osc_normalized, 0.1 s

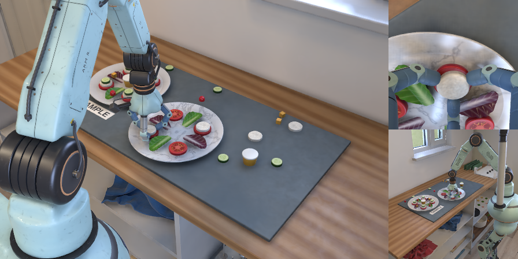R 397 179 27, 1 0 -100, 83 56 1, 37, tips 0 -26 132, 23 14 132, -23 14 132. Base. Camera -267 -574 829, 59 51 -63, 65 -76 -2

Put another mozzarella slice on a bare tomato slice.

[0.000, 0.000, 0.000, 0.000, 0.000, 0.000, 0.50, 0.000, -0.009, 0.003, 0.010, 0.003, 0.003, -0.012, 0.005, 0.004, 0.000, 0.000, 0.000]
